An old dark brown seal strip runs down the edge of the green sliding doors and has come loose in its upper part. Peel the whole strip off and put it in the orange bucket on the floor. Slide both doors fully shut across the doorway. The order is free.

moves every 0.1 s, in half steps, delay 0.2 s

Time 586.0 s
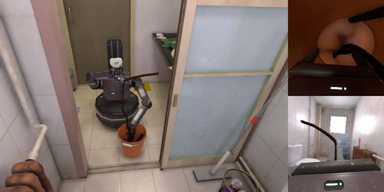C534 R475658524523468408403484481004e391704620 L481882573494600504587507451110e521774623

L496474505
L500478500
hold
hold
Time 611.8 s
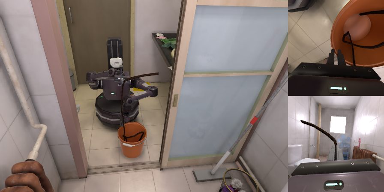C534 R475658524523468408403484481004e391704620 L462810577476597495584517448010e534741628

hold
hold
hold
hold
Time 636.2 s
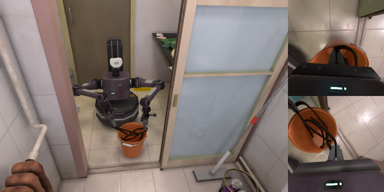C534 R451792555535589472461487409004e361731606 L517817579499600496505496400004e549731646

R511522517513520513500e557478498 L482502510506488498500
R512522518515520512500e556478501 L482502510506488498500
R512520518515520512500e557480502 L485502510508490497500e482492483
R511520517515520512500e560482503 L485502510508490497500e480486485
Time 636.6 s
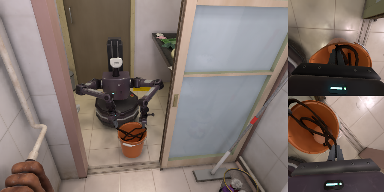C534 R453797558522595478449492415004e373726606 L513818581500600501513501401004e547730644

R511520517515520512500e561486505 L483500511506488498500e481490486
R512522518515522512500e562492506 L483502511506488498500e484496487
R511522519515522512500e561494507 L484502508506488498500
R511520519517520510500e561498507 L484502508506488498500
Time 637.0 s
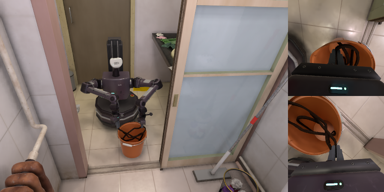C534 R456802562510599487436497423004e386723607 L510818584502600506521505402004e543727641

R512520518517520510500e562502509 L483500511508490497500e483494485
R512522518517520510500e563506511 L483500511508490497500e478490486
R512518518516518509500e557510512 L484500508506490498500e482492488
R508510512509512506500e536508507 L490500507e487498492
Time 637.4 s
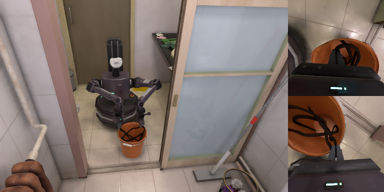C534 R459807566501600499425500434004e399722609 L506819585503599511529510405004e539726638

hold
L498498501500498500500
hold
hold
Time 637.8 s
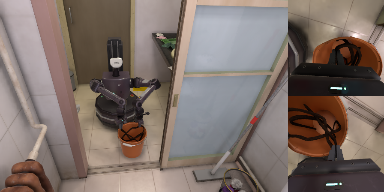C534 R460809568497600504421500439004e404723610 L505819586503599513532511406004e538725638

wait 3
R499500503
hold
R498500501
hold
hold
R507502503499496498500 L500504500496510501500
R515504504499492498500 L500510500489520502500
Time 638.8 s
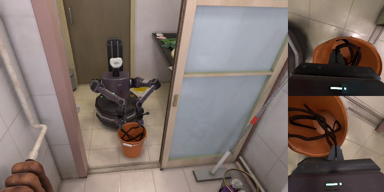C534 R460809568497600504421500439004e403723610 L505819586503599513533511406004e538725638

R519504504499490498500 L500512500486522505500
R518504502499488498500 L498512501486522505500
R517504503499488498500 L498510501486524505500
R517504503496490498500 L499510498486524505500
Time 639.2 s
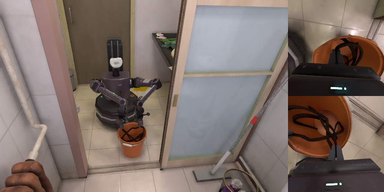C534 R464811568498600503426501433004e406724611 L505822586501600504517504402004e543726641

R518504502496488498500 L497510499487524506500
R518506502499488498500 L497510499487524506500
R517506503499488498500 L498510501486524505500e526522521
R517504503499488498500 L498510501486524505500e526526521
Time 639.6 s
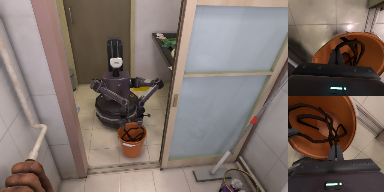C534 R468812569499600501431500427004e409724611 L505825586497600494499494400004e548728646

R519502504499488498500 L498510501487524506500
R519504504497488499500 L497508499487524506500
R517506503496488498500 L497510499487524506500
R516506502498488497500 L498510501489522505500e521524520
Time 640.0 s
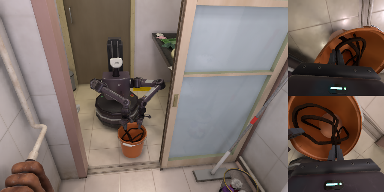C534 R473813569499600500438500422004e412725612 L504827586491599486482484403004e553733651

R507514493499488498500 L499510503496514501500e511522505
R499526484499486498500 L501512504502508496500e497514488
R494532480498484497500 L502512503507504493500
R494532480498484497500 L502512503508504494500
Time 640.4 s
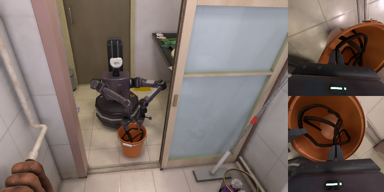C534 R474817568501600499446499416004e414727612 L504830587488598484471481406004e556736652

R495532479499482498500 L501512504508504494500
R497532481499482498500e506534491 L501512504507504493500
R494530480496484498500e501538487 L502512503507504493500
R494532480496484498500e502538489 L502512503508504494500
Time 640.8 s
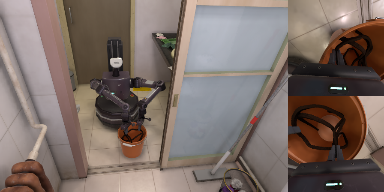C534 R474824563503600498457499410004e414732610 L505833587493599490468488406004e553736648

R495532479499484498500e506534494 L501512504508504494500
R494532480499484498500e506536494 L501510504507504493500
R495532482498484497500e503536493 L502510503507504493500
R497532481498484497500 L502512503508504494500
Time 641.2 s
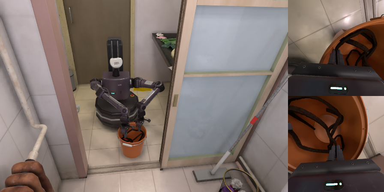C534 R472831558504600497467499405004e414740608 L505836588497600496465495407004e549736644

R495532479499484498500 L501512504508504494500
R495530482499484498500e512540499 L501510504508504494500
R497518488e506528498 L501506502
Re504512499
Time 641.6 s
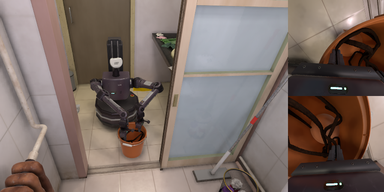C534 R472838554506600497479499402004e415746608 L506839589501600502462502408004e546736640

hold
hold
hold
hold
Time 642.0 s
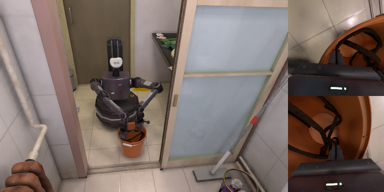C534 R471839553506600497480498402004e416747608 L506839589502600502462503408004e545736639

hold
hold
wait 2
L499498498502500499518
L497500495
